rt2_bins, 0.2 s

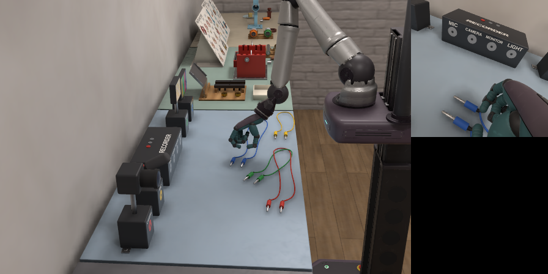R 432 -1 42, 2 34 -94, 100 -5 1, 9, tips 18 30 106, 18 64 107, 6 44 74, -10 40 66, -22 39 59. Base. Camera 358 1635 864, 12 -90 -42, -99 -11 -4

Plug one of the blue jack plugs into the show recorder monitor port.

0 127 127 125 129 128 128 225 128 128 128 128 128 128 128 128 128 128 128 128 128 128 128 128 128 128
